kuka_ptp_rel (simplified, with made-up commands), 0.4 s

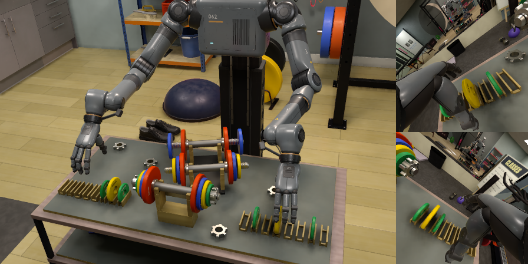R joints 28 33 -12 75 29 -58 15, 705 -364 900, 7 3 -100, 100 -5 7, 96, tips 17 -20 118, 30 113 120, 6 114 121, -19 114 117. L joints 34 27 -22 64 19 -51 28, 731 300 853, 7 0 -100, -99 -10 -7, 96, tips 17 20 118, 30 -113 119, 6 -114 121, -19 -114 117. Torso joints 709. Base. Camera 1695 381 1727, -80 -28 -53, -29 95 -6

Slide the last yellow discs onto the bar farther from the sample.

R: PTP_REL {A1 1.72, A2 -7.82, A3 -4.55, A4 -7.32, A5 -12.14, A6 4.68, A7 10.93}
L: PTP_REL {A1 2.44, A2 -2.12, A3 -1.25, A4 -8.10, A5 -0.18, A6 5.14, A7 -0.51}
